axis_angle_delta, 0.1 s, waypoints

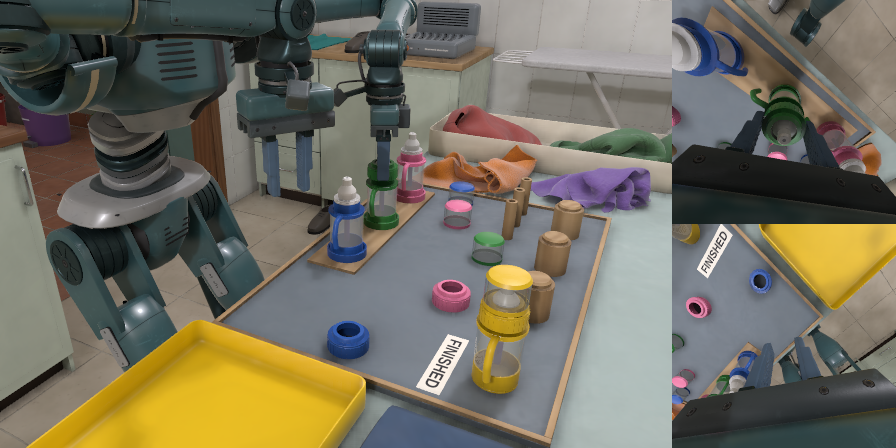R 369 -139 1016, 0 -1 -100, -56 -83 1, 30. L 353 195 927, 1 0 -100, -43 90 0, 54. Base. Camera 755 -716 1291, -43 79 -43, 88 48 0

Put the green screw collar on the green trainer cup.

right position: 0.0 0.1 0.0; rotation: 0.99 0.07 -0.12 0.5
left position: -0.2 0.0 -0.7; rotation: 0.01 0.01 -1.00 40.5; gripper: 6.8
base: 0.0 0.0 0.0
